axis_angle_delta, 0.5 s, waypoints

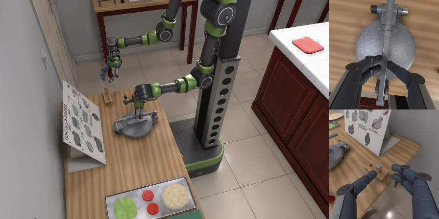R 603 -101 990, 58 59 -56, 72 -69 1, 32, tips 0 -25 146, 12 24 147, -12 24 147. L 483 233 976, 13 5 -99, 3 -100 -5, 6, tips 0 12 144, 12 -11 147, -12 -11 146. Base. Camera 640 1238 2133, -20 -64 -74, -96 28 2

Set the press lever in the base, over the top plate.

right position: 0.0 0.0 0.0; rotation: 0.28 0.54 0.79 1.0; gripper: 3.2; thumb: 0.0 0.0 0.0; index: 0.0 0.0 0.0; middle: 0.0 -0.1 0.1
left position: 0.0 0.2 -0.3; rotation: -1.00 -0.09 0.00 11.3; gripper: 0.0; thumb: 0.0 -2.1 -1.1; index: 0.0 1.9 -0.9; middle: 0.0 1.8 -0.8
base: 0.0 0.0 0.0
